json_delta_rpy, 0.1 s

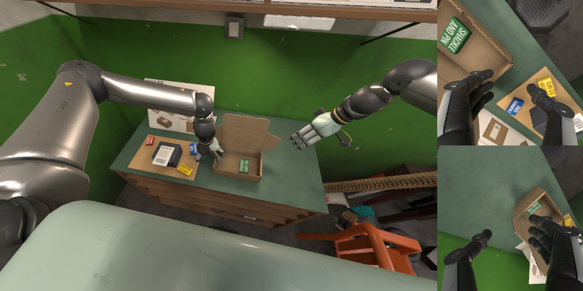R 558 -248 1058, 10 32 -94, -73 66 15, 65, tips 0 -42 145, 23 41 147, 0 41 147, -23 41 147. L 464 126 932, 4 -2 -100, -66 75 -4, 59, tips 0 39 145, 23 -37 147, 0 -37 147, -23 -37 147. Base. Head 11 54. Camera 127 14 1530, 57 12 -81, 20 -98 0

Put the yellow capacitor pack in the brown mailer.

{"left": {"position": {"x": -7.5, "y": 25.0, "z": -0.7}, "rotation": {"roll": 0.0, "pitch": -0.1, "yaw": 5.8}}}
